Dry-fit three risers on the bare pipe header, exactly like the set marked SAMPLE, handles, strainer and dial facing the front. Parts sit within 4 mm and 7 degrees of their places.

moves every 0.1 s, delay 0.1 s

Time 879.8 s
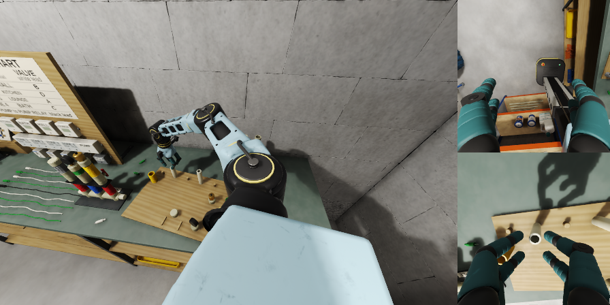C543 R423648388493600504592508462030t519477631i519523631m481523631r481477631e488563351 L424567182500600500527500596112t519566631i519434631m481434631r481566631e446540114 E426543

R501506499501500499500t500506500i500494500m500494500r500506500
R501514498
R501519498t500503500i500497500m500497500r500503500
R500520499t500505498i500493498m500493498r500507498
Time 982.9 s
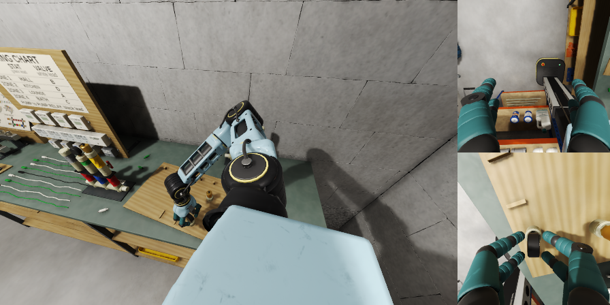C543 R457662322500600500560500580025t518480631i519520631m481520630r481478630e512564355 L424567182500600500527500596112t519566631i519434631m481434631r481566631e446541114 E426543

R501523499t500499500
R501521499
R501515500
R501507500
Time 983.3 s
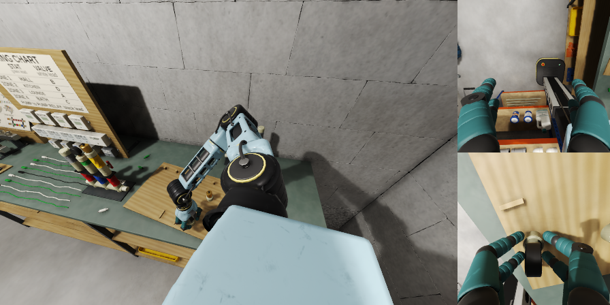C543 R457670322500600500559500580027t518478631i519522631m481521631r481478631e507567354 L424567182500600500527500596112t519566631i519434631m481434631r481566631e446541114 E426543

hold
Rt500505500i500495500m500495500r500504500
hold
Rt500505500m500495500
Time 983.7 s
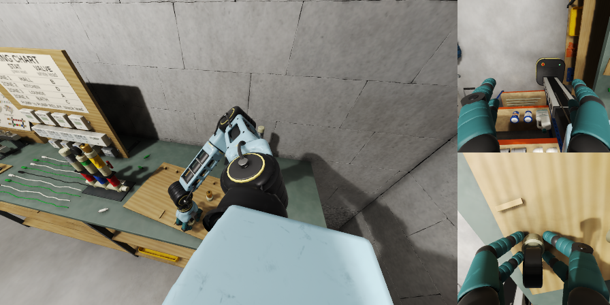C543 R457672322500600500560500580026t518479631i519521631m481521631r481478631e507567354 L424567182500600500527500596112t519566631i519434631m481434631r481566631e446541114 E426543

Rt500505500i500495500m500495500r500504500
Rt500505500i500495500m500495500r500504500
Rt500505500m500495500
Rt500499500i500501500m500500499r500504501
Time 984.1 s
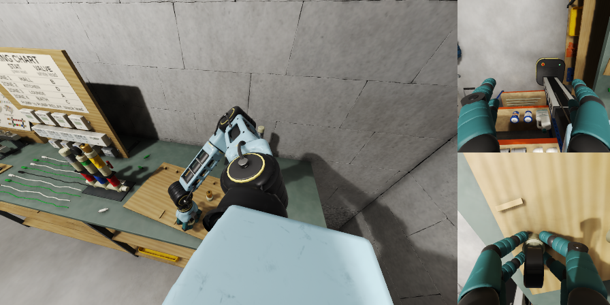C543 R457672322500600500560500580014t518485631i519515631m481515631r481483631e507567354 L424567182500600500527500596112t519566631i519434631m481434631r481566631e446541114 E426543

Rt500503499i500497499m500496499r500502500
Rt500507497i500490496m500490496r500508497
Rt500511496i500484494m500484494r500512495
R501498499t500508497i500488496m500487495r500510496
